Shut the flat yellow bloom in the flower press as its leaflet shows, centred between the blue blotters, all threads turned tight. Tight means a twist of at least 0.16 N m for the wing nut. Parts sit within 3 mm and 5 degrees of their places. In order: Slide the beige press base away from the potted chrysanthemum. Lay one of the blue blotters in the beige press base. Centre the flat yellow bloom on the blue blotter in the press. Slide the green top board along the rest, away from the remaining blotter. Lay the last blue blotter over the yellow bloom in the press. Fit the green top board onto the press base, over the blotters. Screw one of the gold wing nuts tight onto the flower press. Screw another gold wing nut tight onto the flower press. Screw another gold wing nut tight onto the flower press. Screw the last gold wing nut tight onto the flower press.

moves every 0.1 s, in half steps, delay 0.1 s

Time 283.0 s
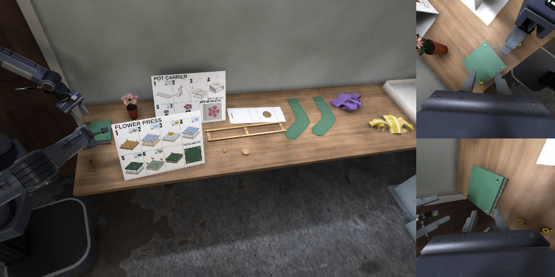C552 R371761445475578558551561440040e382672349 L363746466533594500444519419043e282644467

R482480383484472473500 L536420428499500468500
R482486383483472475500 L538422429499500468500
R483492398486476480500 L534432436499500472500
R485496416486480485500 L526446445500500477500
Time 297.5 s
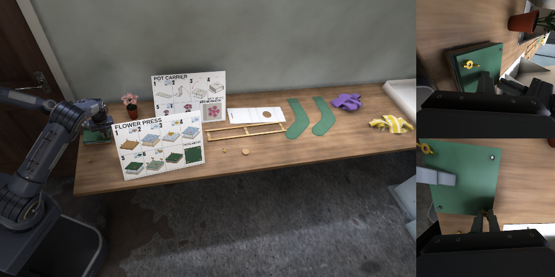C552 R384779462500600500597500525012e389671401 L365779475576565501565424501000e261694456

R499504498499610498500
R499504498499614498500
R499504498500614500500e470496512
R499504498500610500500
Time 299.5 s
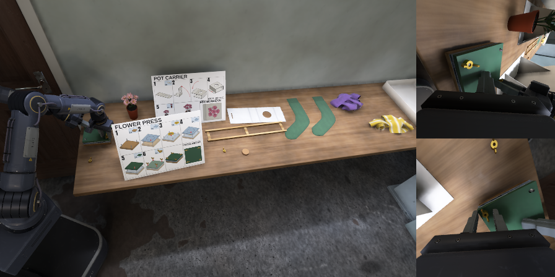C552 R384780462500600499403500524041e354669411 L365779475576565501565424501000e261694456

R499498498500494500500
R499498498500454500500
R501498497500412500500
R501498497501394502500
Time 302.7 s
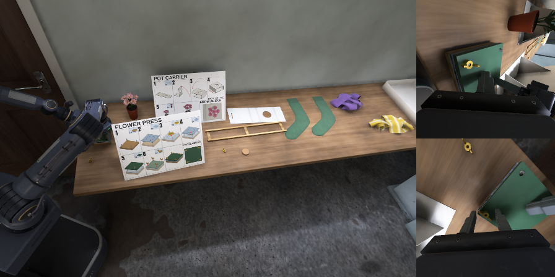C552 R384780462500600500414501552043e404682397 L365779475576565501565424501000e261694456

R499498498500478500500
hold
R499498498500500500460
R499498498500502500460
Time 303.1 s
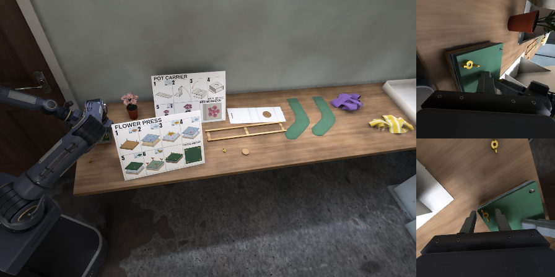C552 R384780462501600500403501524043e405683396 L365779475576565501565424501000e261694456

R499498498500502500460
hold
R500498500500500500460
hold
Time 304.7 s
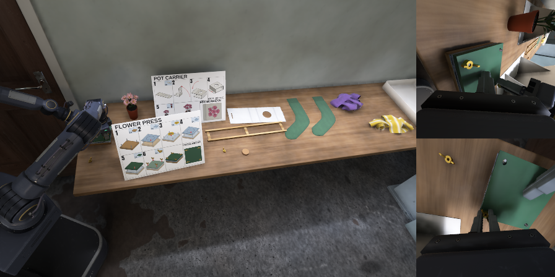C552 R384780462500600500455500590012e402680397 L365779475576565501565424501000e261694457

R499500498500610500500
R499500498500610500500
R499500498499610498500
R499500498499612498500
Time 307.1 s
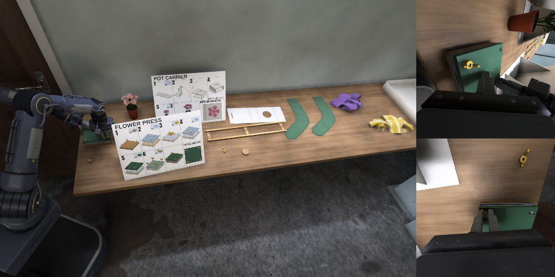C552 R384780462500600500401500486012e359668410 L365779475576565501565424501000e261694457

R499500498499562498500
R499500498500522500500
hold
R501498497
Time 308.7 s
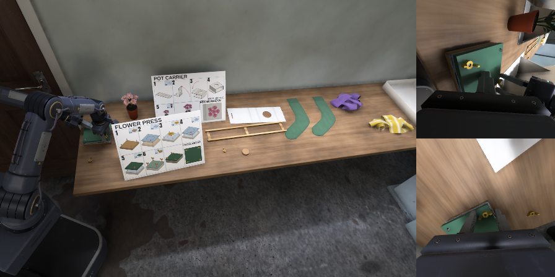C552 R384780461500600500488500401043e370667407 L365779475576565501565424501000e260694457

R500498500500390500500
R499498498498390501500
R499498498498390501500
R499500498500390500500
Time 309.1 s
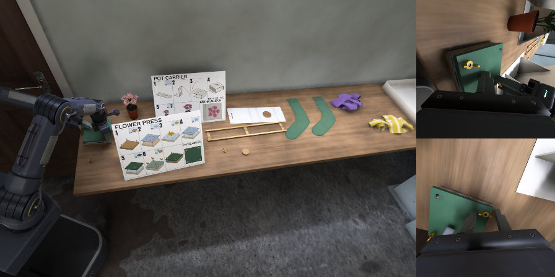C552 R384780462500600499566499425043e377668405 L365779475576565501565424501000e261694457

R499500498501390502500
R499500498500388500500
R501498497500390500500
R499498498498390501500
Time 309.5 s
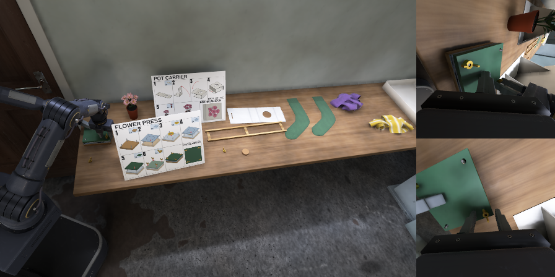C552 R384780462501600500600499499043e385670402 L365779475576565501565424501000e260694457

R500498500500390500500
R499500498500390500500
R499500498500392500500
R499500498500392500500
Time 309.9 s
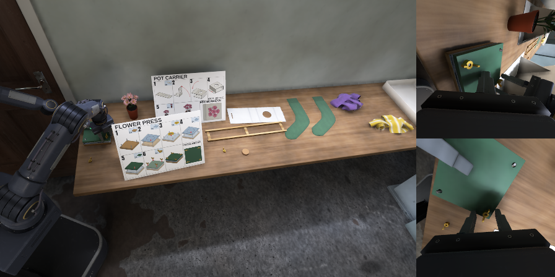C552 R385780462501600500567500574043e392673400 L365779475576565501565424501000e260694457

R499498498498392501500
R499498498498388501500
R499500498501390502500
R499500498501390502500
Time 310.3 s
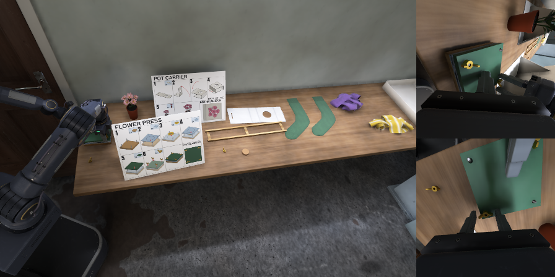C552 R385780462500600499490501600043e397676399 L365779475576565501565424501000e260694457

R499500498500390500500
R499498498500390500500e524526495
R499498498500388500500
R499500498500398500500
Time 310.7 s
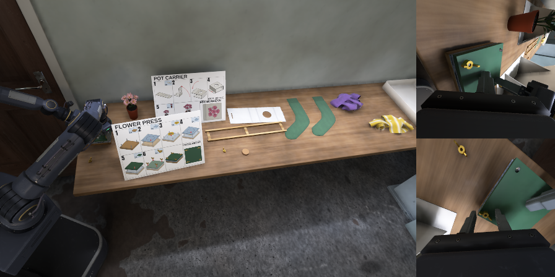C552 R385780461500600499420501560043e403681397 L365779475576565501565424501000e260694457

R497500499500436500500
R499498498500478500500
hold
R500498500500500500460
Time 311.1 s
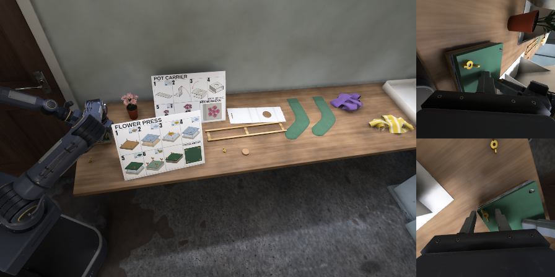C552 R384780461501600499403501525043e405683396 L365779475576565501565424501000e260694457

R500498500500500500460
R499500498500500500460
hold
R499498498500500500464
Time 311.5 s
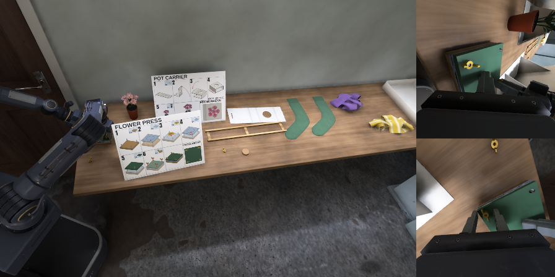C552 R385780462501600499403501524029e405683396 L365779475576565501565424501000e260694457

hold
hold
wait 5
R499498498502548499500
R499498498502594499500
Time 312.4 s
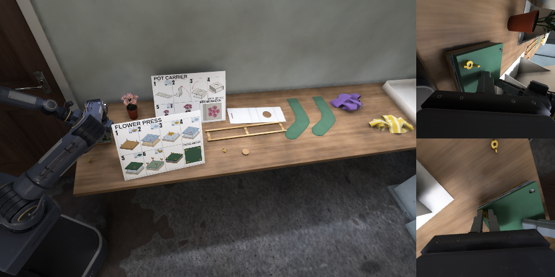C552 R385780462500600499403501524012e405683396 L365779475576565501565424501000e260694457

R499498498500610500500
R499498498500608500500
R499498498501610497500e482486508
R499498498499610498500
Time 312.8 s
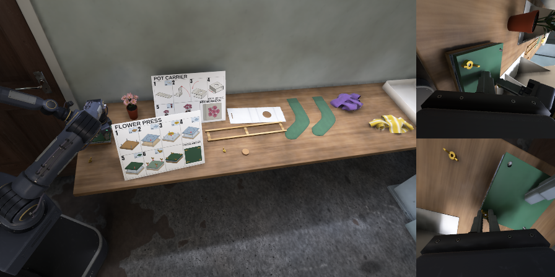C552 R384780462500600500447500585012e401679398 L365779475576565501565424501000e260694457

R499498498500610500500
R499498498499608498500
R499498498499612498500
R501498497499610498500
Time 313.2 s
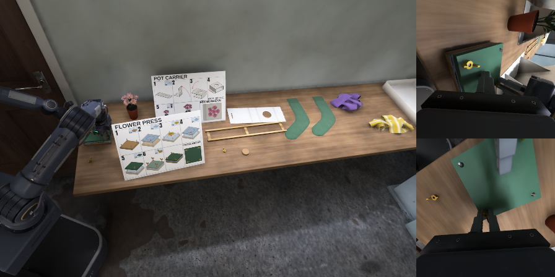C552 R384780462500600500527500596012e396676399 L365779475576565501565424501000e260694457

R500498496499610498500
R500498496499610498500
R498498496499610498500
R498498496499612498500
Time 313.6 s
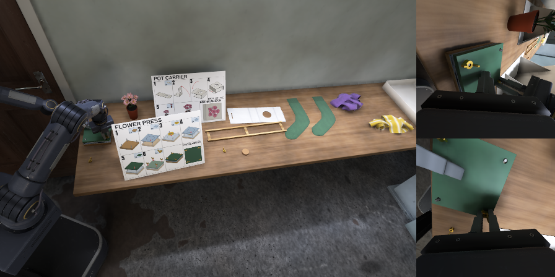C552 R384780462500600500589500545012e390672401 L365779475576565501565424501000e260694457

R498498496500612500500
R498498496500608500500
R498498496497610499500
R498498496500610500500
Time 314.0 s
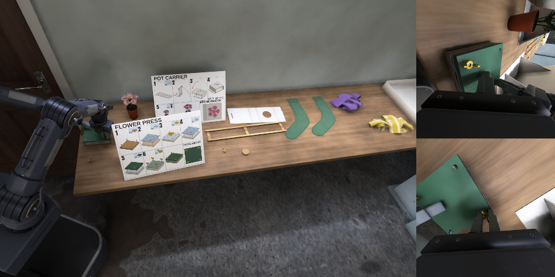C552 R385780462500600500593500462012e383669403 L365779475576565501565424501000e260694457

R498498496500610500500
R498498496498610501500
R497498499500608500500
R497498499499610498500e468500511
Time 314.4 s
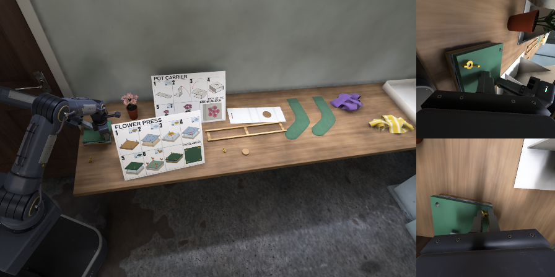C552 R385780462500600500534500406012e375667405 L365779475576565501565424501000e260694457

R497498499500610500500
R497498499500610500500
R497498499500612500500
R497498499502610499500
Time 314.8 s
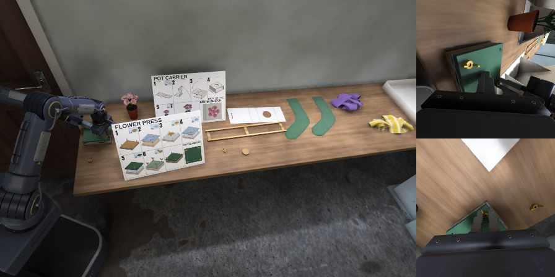C552 R385780461500600499453500412012e367667408 L365779475576565501565424501000e261694457

R497498499501610497500
R498498501500610500500
R498498501500608500500
R500498500501602497531
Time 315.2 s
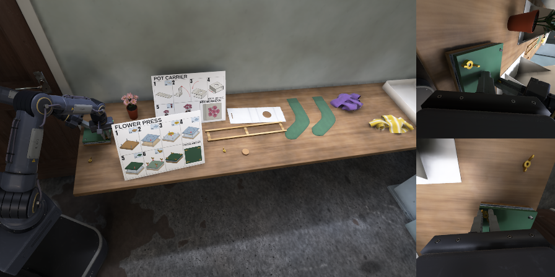C552 R384780461500600500403500476012e359668410 L365779475576565501565424501000e261694457

R500498500501562497500
R500498500500522500500
R500498500500504500500
hold
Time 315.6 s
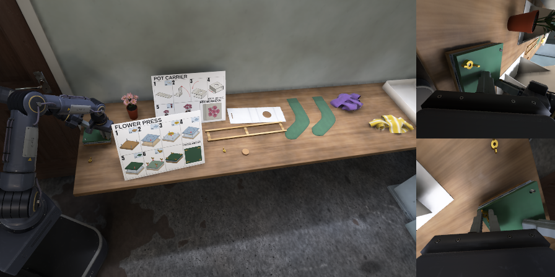C552 R384780462500600500403500525021e353670412 L365779475576565501565424501000e261694457

L497506499
R501500497500490500500
R499500498500452500500
R499498498500412500500
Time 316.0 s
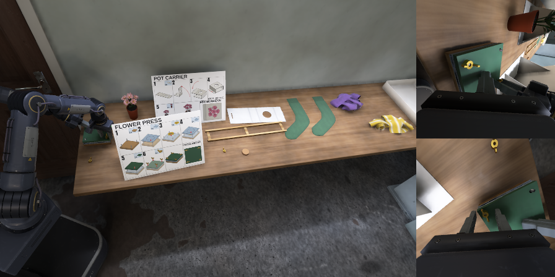C552 R384780462500600500403500522043e353670411 L365779475576565501565424501000e260694457

R499498498500394500500
R501498497500390500500
R501500497500390500500
R499498498498390501500
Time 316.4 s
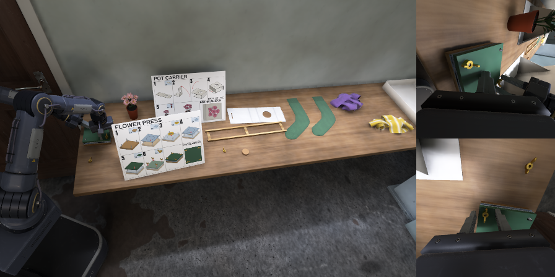C552 R384780462501600500413500451043e361668409 L365779475576565501565424501000e260694457

R499498498498390501500
R499498498501388502500
R499500498501390502500
R499498498500392500500
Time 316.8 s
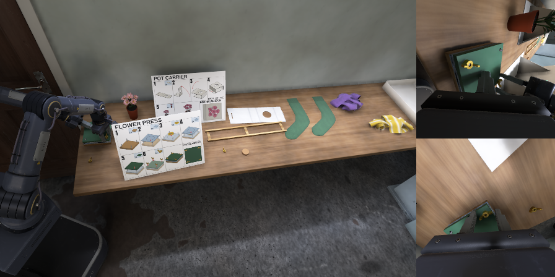C552 R384780461500600500479500402043e369667407 L365779475576565501565424501000e260694457

R500498500500390500500
R499500498498392501500
R499500498500388500500
R499498498500390500500e543512489
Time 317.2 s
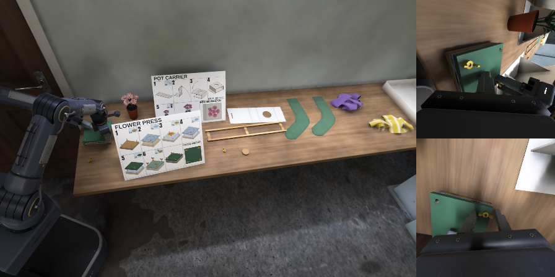C552 R384780462500600500558499419043e377668405 L365779475576565501565424501000e260694457

R499498498500392500500
R500498500500390500500
R499500498498388501500
R499500498498392501500
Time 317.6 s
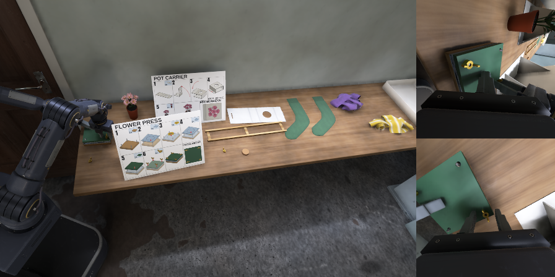C552 R384780462501600500599499489043e386670402 L365779475576565501565424501000e260694457

R499500498500390500500
R499498498500390500500
R499498498500388500500
R499498498500392500500
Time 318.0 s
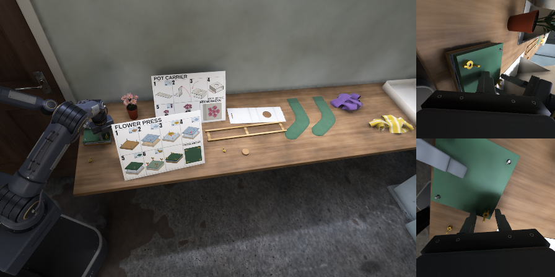C552 R384780462501600500575500567043e392673400 L365779475576565501565424501000e260694457

R499500498498390501500
R499500498498390501500
R499498498501388502500
R497498499501388502500
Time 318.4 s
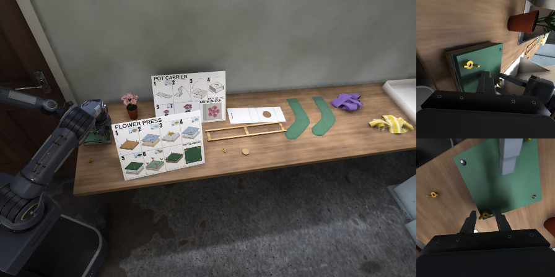C552 R385780462501600499502501600043e398677399 L365779475576565501565424501000e260694457

R499500498500388500500
R499500498500390500500
R499498498500392500500
R499498498500398500500
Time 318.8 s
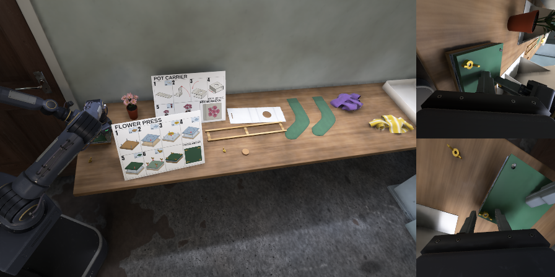C552 R384780461500600500426501567043e403681397 L365779475576565501565424501000e260694457

R497500499500436500500e516520498
R498500501500478500500
hold
R499498498500502500460
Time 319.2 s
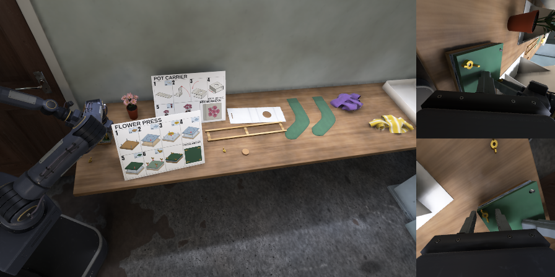C552 R384780462501600500403501524043e406684396 L365779475576565501565424501000e260694457

R499498498500502500460
R499498498500500500460
R499498498500500500463
hold
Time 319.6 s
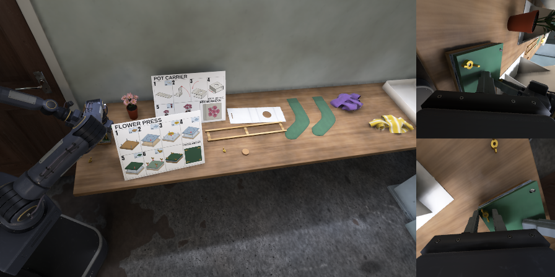C552 R385780462501600500403501525023e406684396 L365779475576565501565424501000e260694457

hold
hold
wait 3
R497500499500544500500
R497500499500590500500
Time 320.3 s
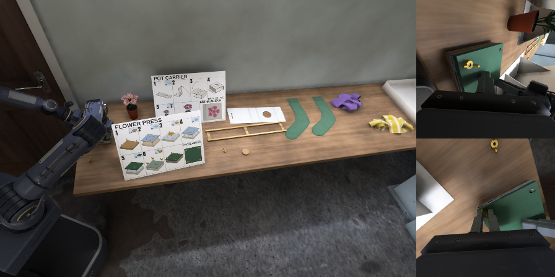C552 R385780462501600499404501529012e406684396 L365779475576565501565424501000e260694457

R499500498502604499500
R499500498502604499500
R499500498500606500500
R499500498500606500500
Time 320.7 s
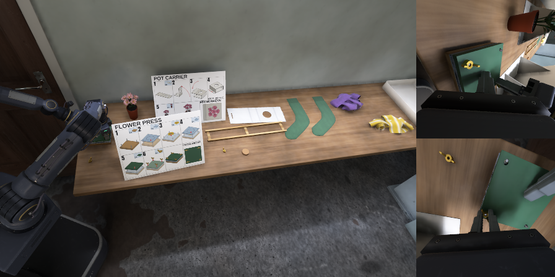C552 R384780462500600500453500588012e402680397 L365779475576565501565424501000e260694457

R499500498499606498500
R499500498499606498500
R499500498501606497500
R499500498499608498500
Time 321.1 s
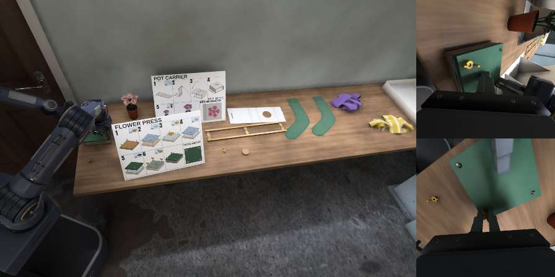C552 R384780462500600500531500595012e397676399 L365779475576565501565424501000e260694457

R499500498500606500500
R499500498500608500500e477490507
R499500498499608498500
R499500498499604498500
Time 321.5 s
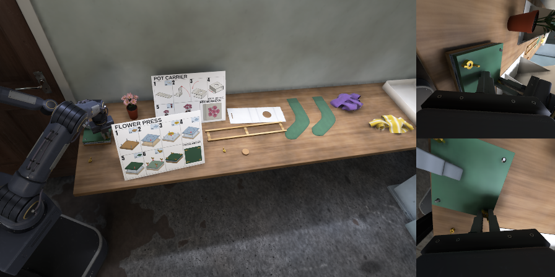C552 R385780462500600500590500543012e391672401 L365779475576565501565424501000e260694457

R499500498500606500500
R499500498499606498500
R499500498499608498500
R499500498500604500500
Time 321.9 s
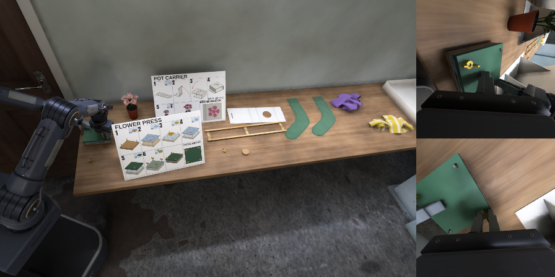C552 R385780462500600500593500464012e384670403 L365779475576565501565424501000e260694457

R499500498500606500500
R499500498499606498500
R499500498499606498500
R499500498500604500500
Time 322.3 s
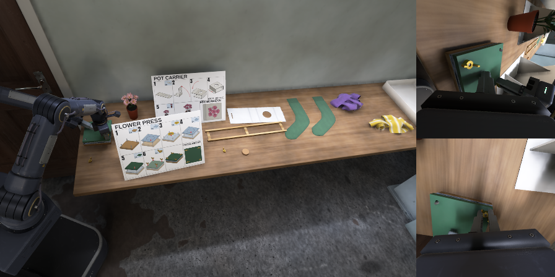C552 R385780462500600500539500408012e376668405 L365779475576565501565424501000e260694457

R499500498500604500500
R499500498499606498500e468502511
R499500498499604498500
R499500498500608500500
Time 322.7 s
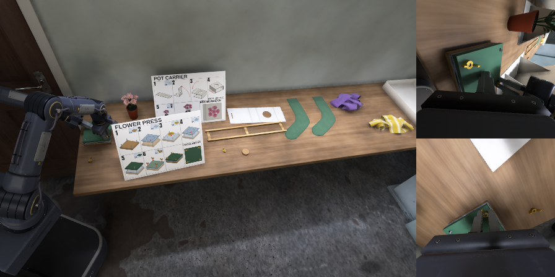C552 R385780462500600500461500408012e369667407 L365779475576565501565424501000e260694457

R499500498499606498500
R499500498499602498500
R499500498500578500500
R499498498499550498500
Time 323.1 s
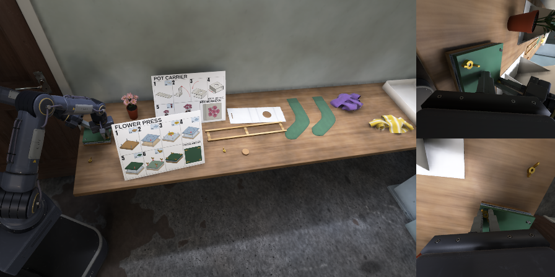C552 R384780462500600500408500460012e361668409 L365779475576565501565424501000e260694457

R499498498499538498500
R499498498500536500500
R499498498500528500500
R499498498500518500500
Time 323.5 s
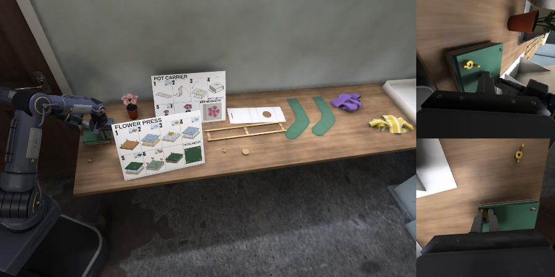C552 R384780462500600499401500487012e358669410 L365779475576565501565424501000e260694457

R499498498500500500500 L499498498500500500500
hold
hold
hold
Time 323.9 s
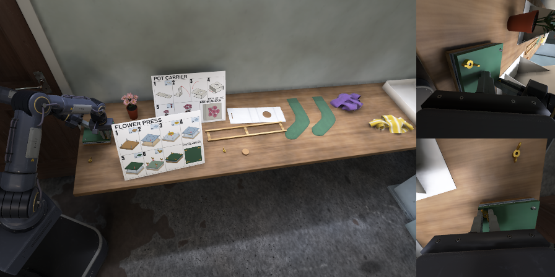C552 R384780462500600499401500489012e357669410 L365779475576565501565424501000e260694457

hold
R499498498500500500531
hold
hold
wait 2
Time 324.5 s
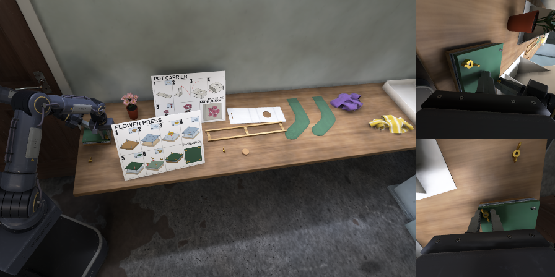C552 R384780462500600499401500488029e357669410 L365779475576565501565424501000e260694457

hold
hold
R501496497 L499498498
R501492497 L499496498
R499480498502498499500 L497488499
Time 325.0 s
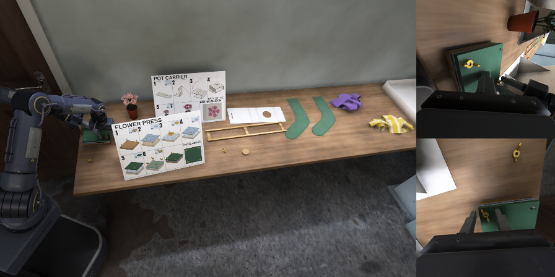C552 R384780462500600499401500488043e357669410 L365779475576565501565424501000e260694457

R499464498504498498497 L495478498
R498440501510496498500 L490466496
R499422503516490498500 L487456495
R500404504526484494500 L486444493
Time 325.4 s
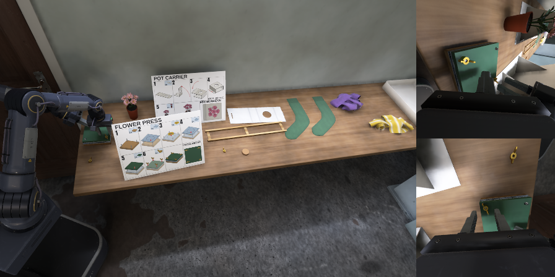C552 R384770462501600505401502486040e356663406 L364774475576565501565424501000e259690455

R499392509533482491500 L487434490
R498386510537480489500 L488428488
R498382510538480487500 L489424485
R497384508537482485500 L492424480
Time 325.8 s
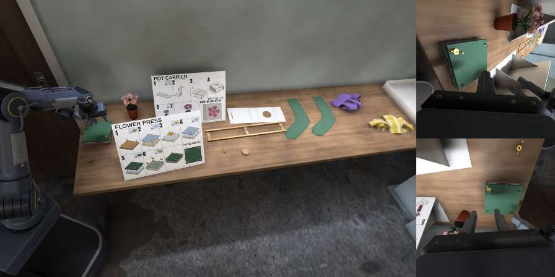C552 R384746464506595530405514473040e356647389 L361759473576565501565424501000e256679451

R495384509536480483500 L493424479
R498382510536480483500 L496424476
R497390508534484484500 L496430476
R496410506527488487500 L497444477
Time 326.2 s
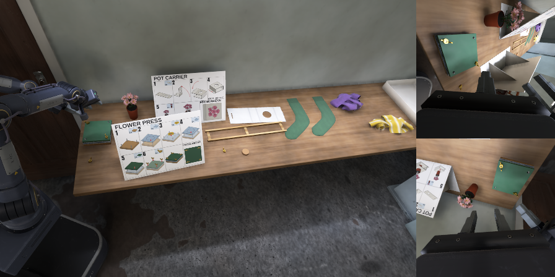C552 R383721466510582556412534467040e358637368 L359743469576565501565424501000e253666443

R497430503521490489500 L496458484
R499462503512496493500 L498478490
R500484500 L500490496
L499498498
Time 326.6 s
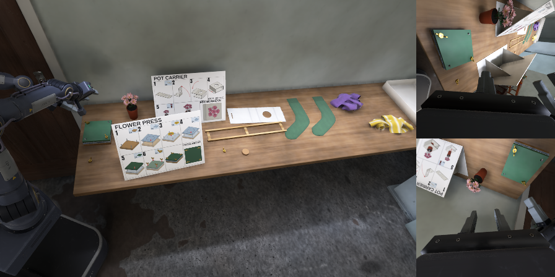C552 R383708467512573567417545467040e359634358 L359735466576565501565424501000e252659437

hold
hold
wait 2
B500499501
B499494506
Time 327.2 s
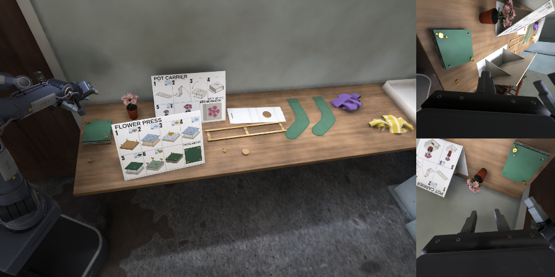C552 R383708467513573567417544467040e359634358 L359735466576565501565424501000e252659437

B498486514
B496477523
B495469532
B494461540
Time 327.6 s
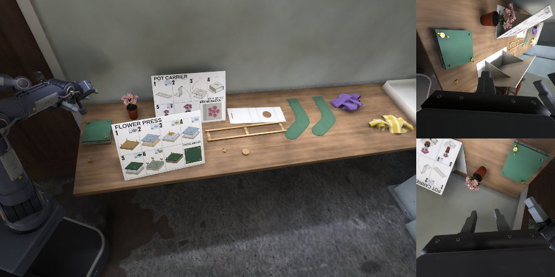C552 R383708468509573568419544463040e363634357 L359735465576565504565424504000e253659432

B493454546
B493448553
B493442559
B492438563
